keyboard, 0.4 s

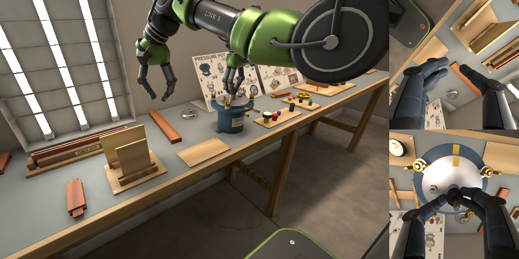R 149 249 750, -7 100 -6, -71 -9 -70, 20, tips 0 -19 144, 12 18 146, -12 18 146. L -112 185 533, 0 100 0, -97 0 25, 19, tips 0 18 145, 12 -18 147, -12 -17 147. Base. Camera 428, -2 50 87, 100 4 0

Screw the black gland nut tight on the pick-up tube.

R> s1 e7 z5 thumb 0 -13 3 index 0 10 2 middle 0 12 3 L> x1
